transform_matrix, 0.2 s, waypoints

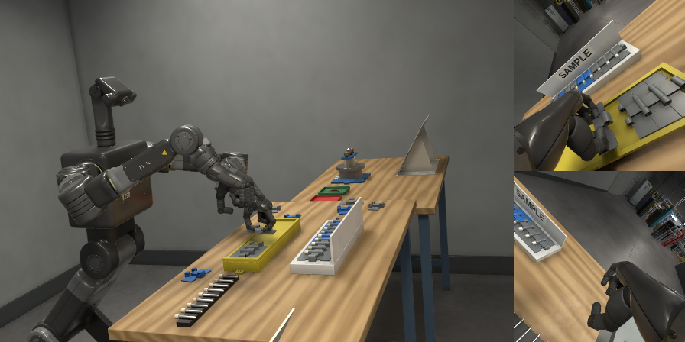R 602 -402 230, 0 0 -100, 99 17 0, 21, tips 17 22 106, 17 73 107, 6 44 74, -10 40 66, -22 39 60. L 511 2 62, 0 0 -100, -100 3 0, 8, tips 17 -30 106, 19 -62 108, 7 -45 63, -10 -42 56, -22 -41 51. Base. Camera 1076 -1671 580, -31 93 -18, 95 30 -11
right matrix: -0.169 0.986 0.000 0.602 0.986 0.169 0.001 -0.402 0.001 0.001 -1.000 0.230; gripper: 0.021; thumb: 0.017 0.022 0.106; index: 0.017 0.073 0.107; middle: 0.006 0.044 0.074; ring: -0.010 0.040 0.066; little: -0.022 0.039 0.060
left matrix: -0.033 -0.999 -0.005 0.511 -0.999 0.033 0.004 0.002 -0.004 0.005 -1.000 0.062; gripper: 0.008; thumb: 0.017 -0.030 0.106; index: 0.019 -0.062 0.108; middle: 0.007 -0.045 0.063; ring: -0.010 -0.042 0.056; little: -0.022 -0.041 0.051
base: 0.000 0.000 0.000

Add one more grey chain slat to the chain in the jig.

right matrix: -0.169 0.986 0.000 0.601 0.986 0.169 0.000 -0.401 0.000 0.000 -1.000 0.231; gripper: 0.022; thumb: 0.017 0.021 0.106; ring: -0.010 0.040 0.067; little: -0.021 0.040 0.059
left matrix: -0.059 -0.998 -0.006 0.510 -0.998 0.059 0.005 -0.011 -0.005 0.006 -1.000 0.054; gripper: 0.000; thumb: 0.017 -0.035 0.103; index: 0.019 -0.055 0.104; middle: 0.007 -0.045 0.062; ring: -0.010 -0.041 0.057; little: -0.021 -0.041 0.052
